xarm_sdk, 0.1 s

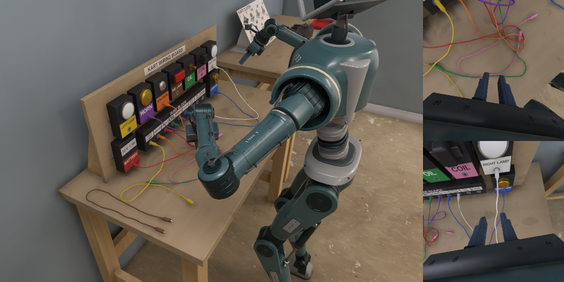R 487 -373 266, 58 8 -81, 14 -99 0, 28. L 395 194 151, 23 -31 -92, -80 -61 0, 20. Base. Camera -105 1018 882, 39 -71 -59, -88 -48 -1
right.set_servo_cartesian([487.3, -373.1, 265.8, -179.7, -35.6, 7.8])
right.set_gripper_position(219)
left.set_servo_cartesian([395.0, 193.6, 151.4, -179.9, -22.7, -52.8])
left.set_gripper_position(152)
base.move(0.0, 0.0, 0.0)

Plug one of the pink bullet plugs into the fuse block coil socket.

right.set_servo_cartesian([451.2, -368.2, 275.6, -179.8, -32.0, 12.3])
left.set_servo_cartesian([382.9, 148.1, 112.7, -180.2, -20.9, -62.9])
base.move(0.1, 0.0, 0.0)
